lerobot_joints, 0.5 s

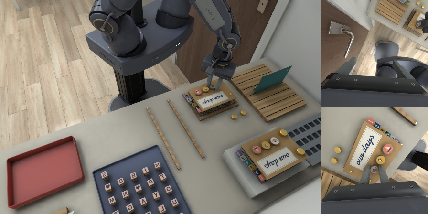R joints -30 50 -9 101 -18 39 114, 441 -30 59, 0 0 -100, -97 -25 0, 25. L joints 3 -17 10 109 -17 90 7, 272 270 355, 0 0 -100, 0 -100 0, 110. Torso joints 502. Base. Camera 677 -570 668, -41 42 -81, 71 70 1
{"right_j1.pos": -30.0, "right_j2.pos": 49.6, "right_j3.pos": -8.9, "right_j4.pos": 100.7, "right_j5.pos": -18.4, "right_j6.pos": 39.5, "right_j7.pos": 114.4, "right_grip.pos": 23, "left_j1.pos": 3.3, "left_j2.pos": -17.0, "left_j3.pos": 10.4, "left_j4.pos": 109.0, "left_j5.pos": -16.8, "left_j6.pos": 90.2, "left_j7.pos": 6.9, "left_grip.pos": 100, "t1.pos": 501.7, "forward.pos": 0.0, "left.pos": 0.0, "turn_left.pos": 0.0}

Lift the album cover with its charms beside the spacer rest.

{"right_j1.pos": -30.2, "right_j2.pos": 47.7, "right_j3.pos": -8.6, "right_j4.pos": 100.6, "right_j5.pos": -18.2, "right_j6.pos": 41.6, "right_j7.pos": 113.6, "right_grip.pos": 14, "left_j1.pos": 3.3, "left_j2.pos": -17.0, "left_j3.pos": 10.4, "left_j4.pos": 109.0, "left_j5.pos": -16.8, "left_j6.pos": 90.2, "left_j7.pos": 7.0, "left_grip.pos": 100, "t1.pos": 501.7, "forward.pos": -0.2, "left.pos": 0.0, "turn_left.pos": 0.0}
